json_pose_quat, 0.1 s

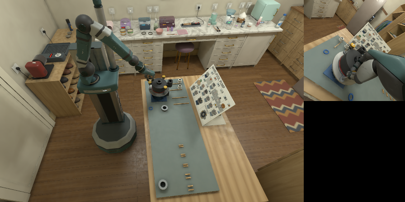R 101 468 1072, 4 -1 -100, 6 100 0, 0, tips 22 37 123, 17 57 124, 7 44 63. Base. Camera 985 395 1921, -62 6 -78, 10 99 0
{"arm": {"position": [0.101, 0.468, 1.072], "rotation": [0.022, 0.031, 0.999, -0.002], "gripper": 0.000, "thumb": [0.022, 0.037, 0.123], "index": [0.017, 0.057, 0.124], "middle": [0.007, 0.044, 0.063]}, "base": [0.000, 0.000, 0.000]}

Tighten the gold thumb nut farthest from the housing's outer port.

{"arm": {"position": [0.107, 0.466, 1.073], "rotation": [-0.012, 0.088, 0.996, 0.000], "thumb": [0.018, 0.057, 0.114], "index": [0.020, 0.037, 0.115], "middle": [0.007, 0.045, 0.062]}}
